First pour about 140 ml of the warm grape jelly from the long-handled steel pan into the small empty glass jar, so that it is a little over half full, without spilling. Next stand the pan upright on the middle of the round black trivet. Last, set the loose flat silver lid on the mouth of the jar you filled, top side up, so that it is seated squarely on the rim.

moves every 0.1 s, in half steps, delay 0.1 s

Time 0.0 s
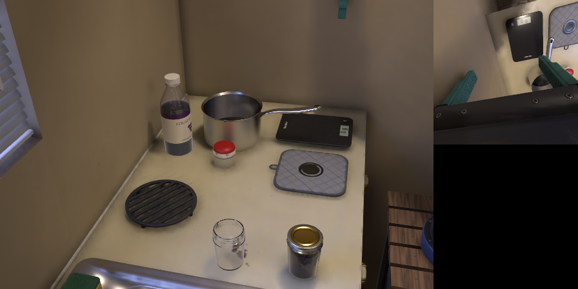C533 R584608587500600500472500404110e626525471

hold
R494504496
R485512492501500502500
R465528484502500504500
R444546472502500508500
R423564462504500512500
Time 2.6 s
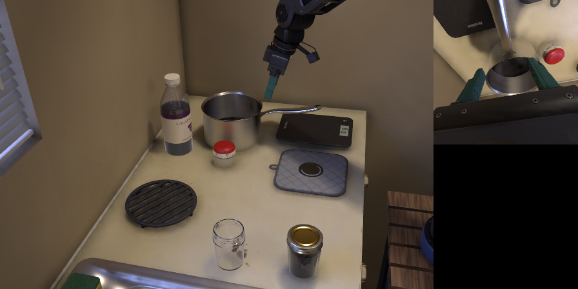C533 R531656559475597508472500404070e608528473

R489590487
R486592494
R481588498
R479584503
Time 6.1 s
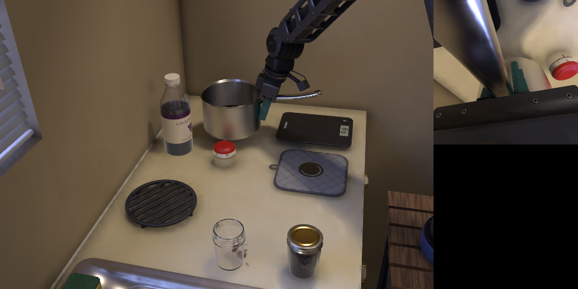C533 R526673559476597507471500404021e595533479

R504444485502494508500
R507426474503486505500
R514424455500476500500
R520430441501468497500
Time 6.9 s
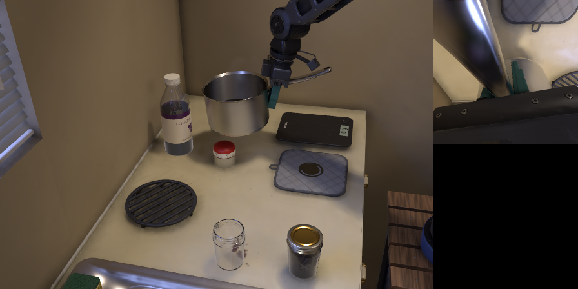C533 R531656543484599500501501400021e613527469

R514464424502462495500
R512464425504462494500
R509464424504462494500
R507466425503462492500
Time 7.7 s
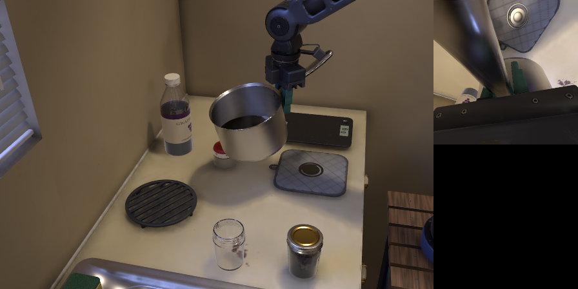C533 R535647517501600503546502411021e628524461

R499466418504462494500
R497466417506462495500
R491466415507464492500
R487468415511466490500
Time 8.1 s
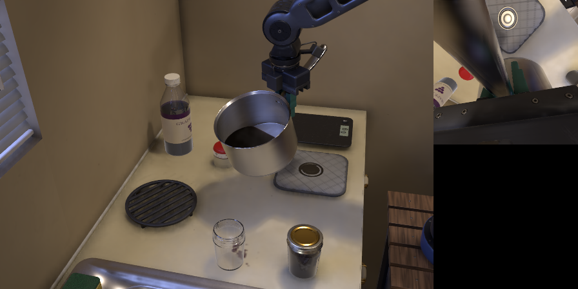C533 R535642503507599509565502424021e634524459

R482472418512472488500
R481476425514476488500
R480482436513482489500
R482486451512488492500
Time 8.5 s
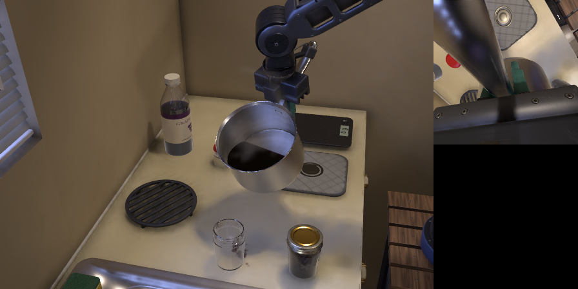C533 R532638489516596523577503436021e632524457

R486488462506494495500
R489490474503496496500
R494492483500498500500
hold
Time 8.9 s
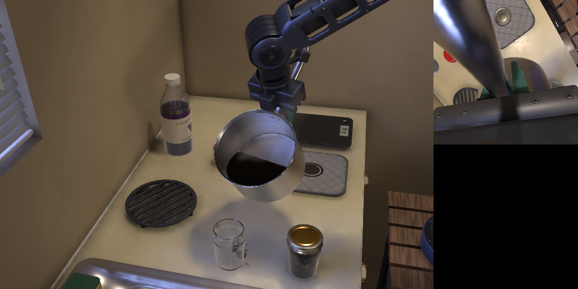C533 R530638485519594528579502438021e629524457

R498494496497500504500
R499494498494498501500
R499494498492500502500
hold
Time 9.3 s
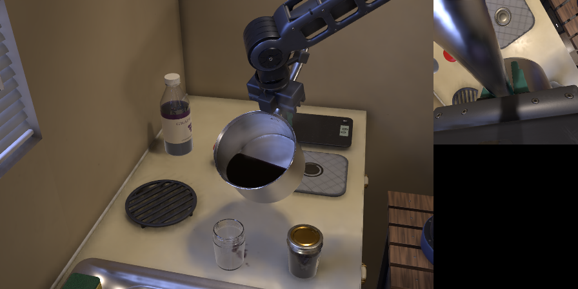C533 R530638485520594527579501439021e629524457

R499492498
R499492498495500503500
hold
hold
hold
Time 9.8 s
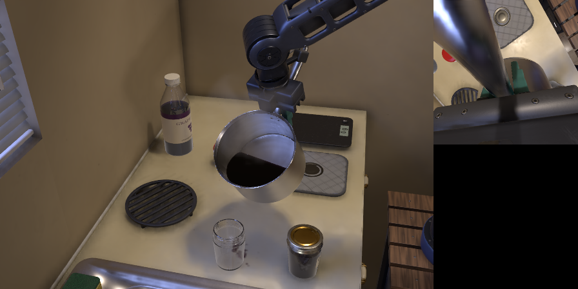C533 R530638485520594527579501438021e629524457

R494494492498500501500
R489494483503498496500
R480494470509498491500
R473494460514498488500
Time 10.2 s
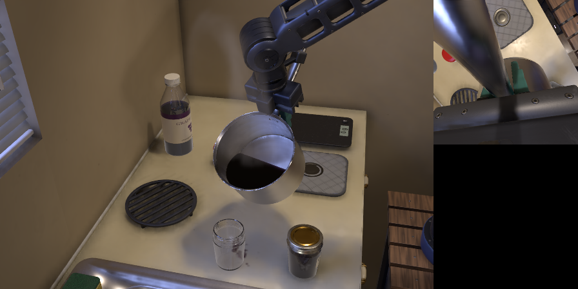C533 R529638483523592530579500439021e625525457

R469496451518496487500
R470496452520496486500
R474494457516496488500
R479492466513498489500
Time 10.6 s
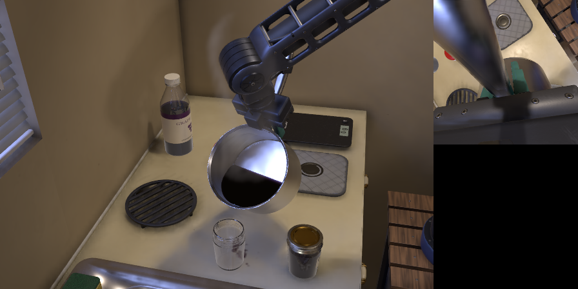C533 R524638476531584543580501440021e614526455

R485488474510500493500
R487486482508500494500
R491484487506500495500
R491482487506500495500
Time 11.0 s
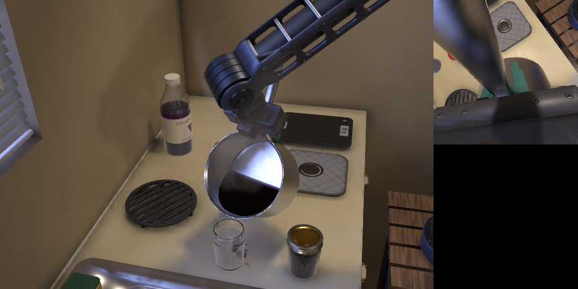C533 R522637472536579549580500441021e608527454

R491482487506500495500
R492484488506500495500e478506486
R494488492
R496490493502500499500
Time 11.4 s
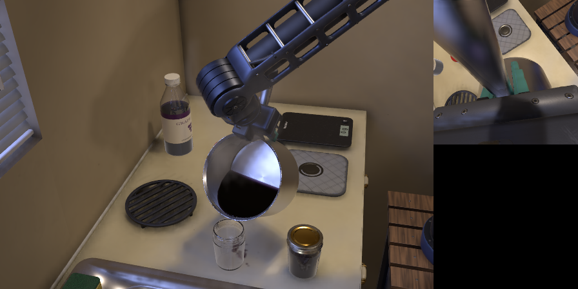C533 R520635471540575553580500441021e605528452

R497490495501500502500
R497490495502500499500
R496492496
R496492496501500497500
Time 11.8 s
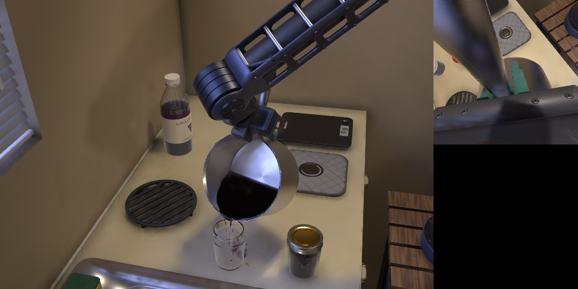C533 R520634470540573555580500441021e604528451

R497492495
R497492495502500499500
R497492495
R496492496500500500500
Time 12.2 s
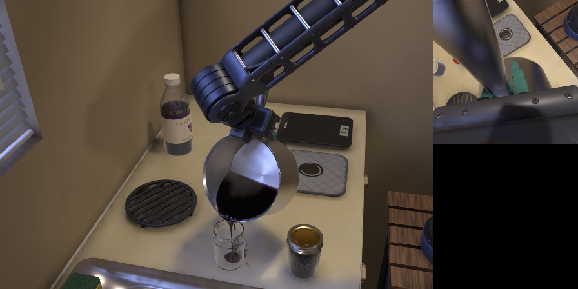C533 R520634470542571556580500440021e603528451

R497492495500500500500
R497492495502500499500
R497492495502500499500
R497492495
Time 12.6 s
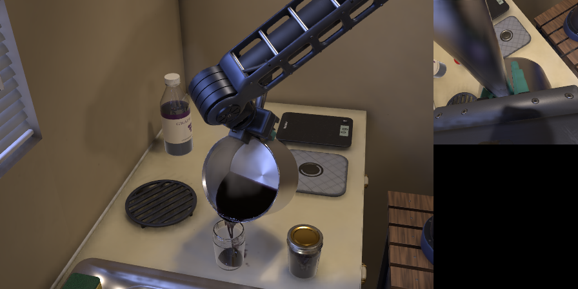C533 R519633469543569558580500441021e601529451

R497492495500500500500
R497490495500500500500
R496492496502500499500
R496492496502500499500
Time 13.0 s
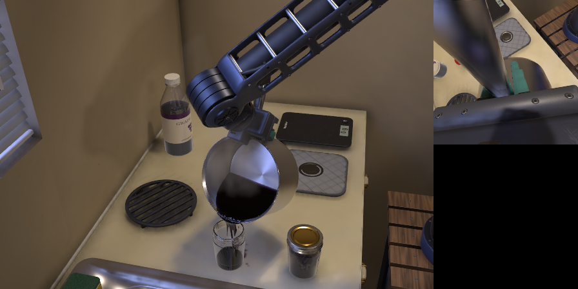C533 R519633468543568559580500441021e600529450

R496492496
R497492495500500500500
R498492496500500500500
R498494496
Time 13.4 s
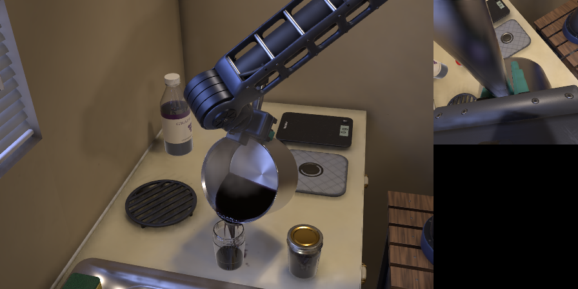C533 R518632468544567560580500441021e600529450

R498494496500500500500
R498494496500500500500
R498494496
R498494496500500500500
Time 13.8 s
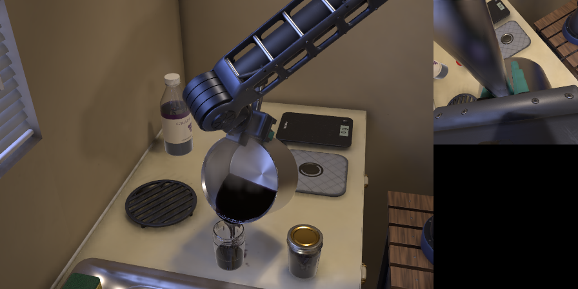C533 R518632468544566560580500441021e599530450

R498492496
R498492496500500500500
hold
hold
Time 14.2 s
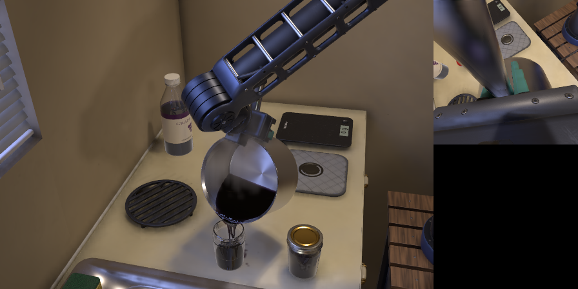C533 R518631467545566561580500441021e599530449

hold
hold
hold
hold
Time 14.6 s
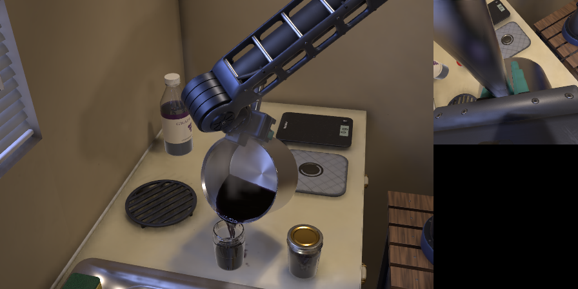C533 R518631467545565561580500441021e599530449

hold
hold
hold
hold
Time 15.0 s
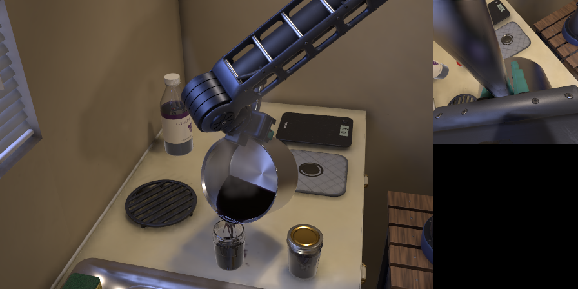C533 R518631467545566561580500441021e599530449

hold
hold
hold
hold
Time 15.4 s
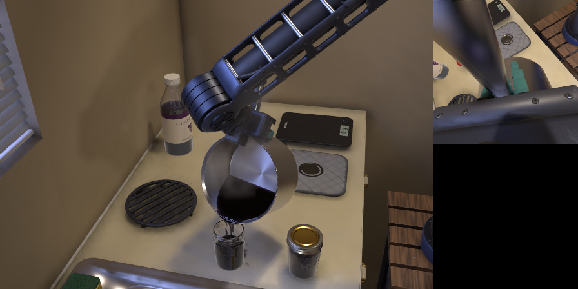C533 R518631467545566561580500441021e599530449

hold
hold
hold
hold
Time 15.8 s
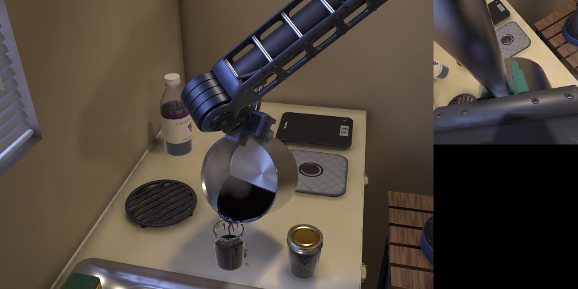C533 R518631467545566561580500441021e599530449

hold
hold
R503502505494500505500
R508508512488500508500
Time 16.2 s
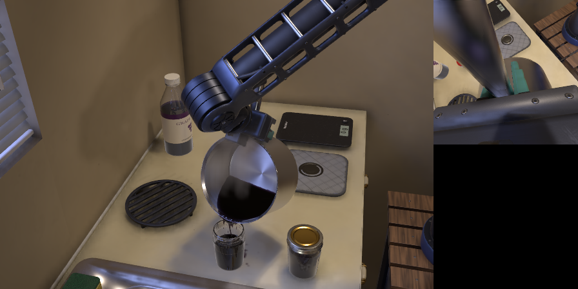C533 R518632467544566560580500441021e599530450

R513516518480500514500
R517520521478500518500
R518520522474500520500
R519522524472500520500
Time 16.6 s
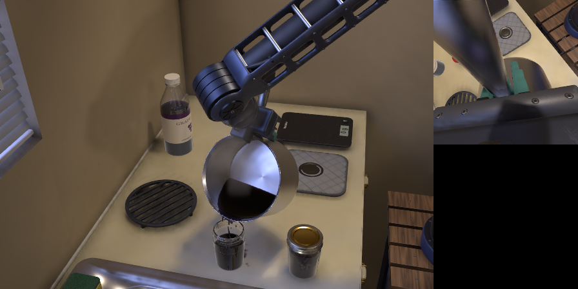C533 R521636471538576552580500441021e606528452

R520518526470500521500
R520516526469500524500
R521510530468500525500
R520506528466500526500
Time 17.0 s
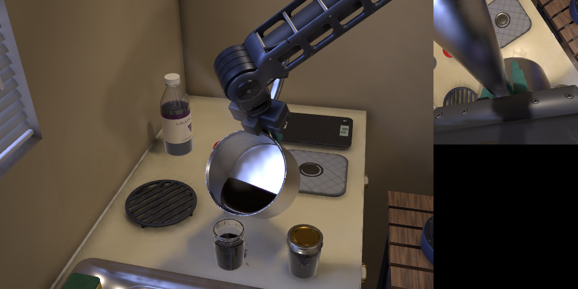C533 R524640476528588538580500441021e617526455

R519506529466500526500
R514508529466502526500
R504514531466504526500
R487518533466506526500
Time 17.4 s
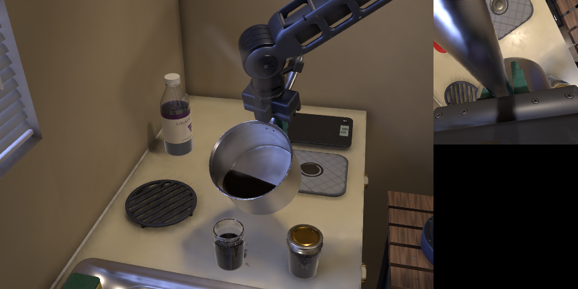C533 R527642481515597519580500440021e627524457

R462528537467510528500
R435536541467514528500
R413544541472518525500
R398548542476520523500
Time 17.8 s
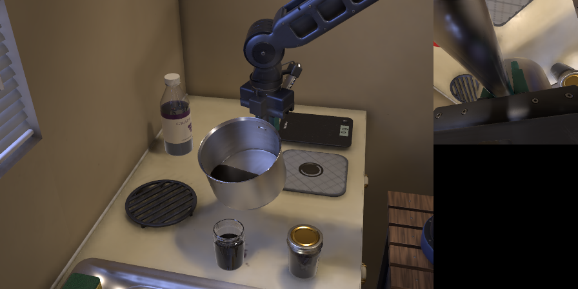C533 R518649488501600501575500434021e621525459

R389550537480520519500
R385548539482520518500
R384548535482520518500
R384548535483520520500
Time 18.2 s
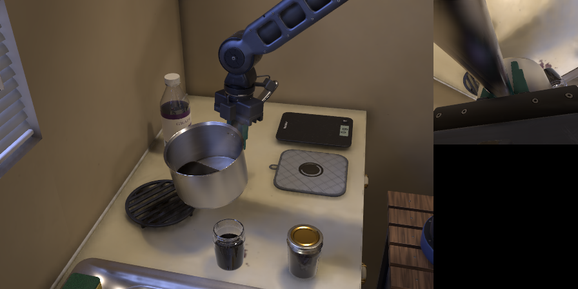C533 R499658494491599492567500425021e601529463

R388550531485520519500
R394552530487518518500
R411552524487516515500
R431550519489512514500
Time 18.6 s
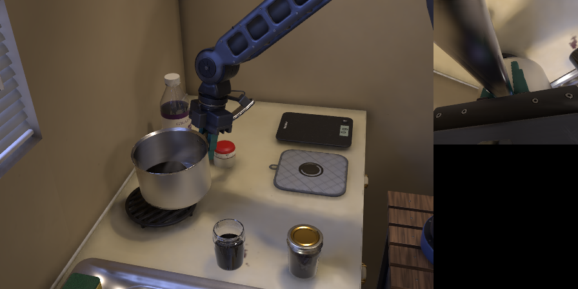C533 R481668500481597487558500418021e584535468

R455540509
R478528504
R491514500
hold
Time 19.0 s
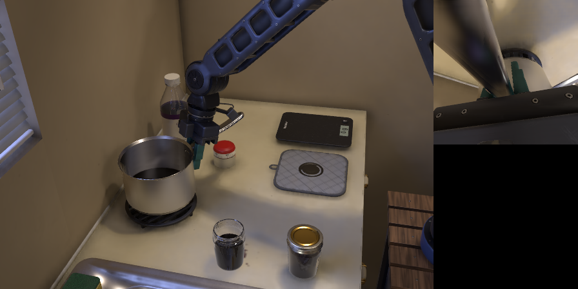C533 R476675501478597486555500417021e577539471

hold
hold
hold
R499492498495500507500
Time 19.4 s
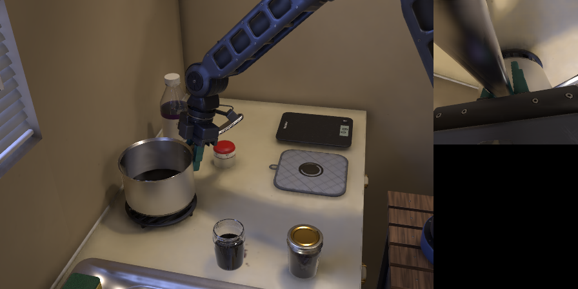C533 R476675501478597486555500417021e577539471

hold
hold
R500492500496500506500
hold
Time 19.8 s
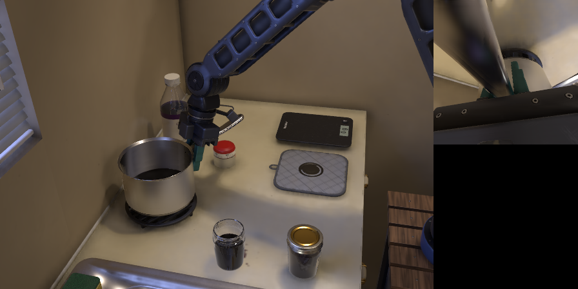C533 R476675501477596485555500417021e577539471

hold
R499494498
hold
R499494498496500506500
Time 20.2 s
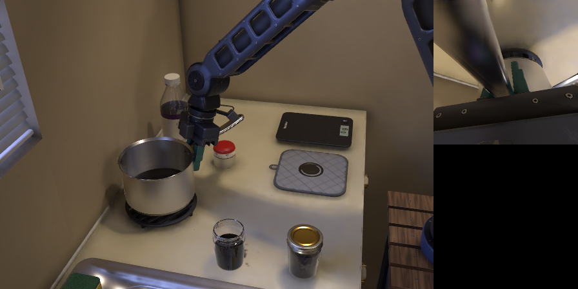C533 R476675501477596485555500417021e578539472

hold
hold
hold
hold
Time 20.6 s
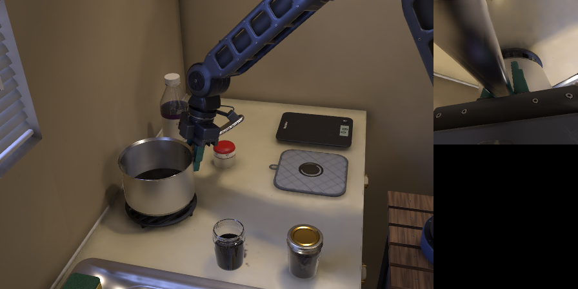C533 R476675501476596484555500417021e578538472

hold
hold
hold
hold
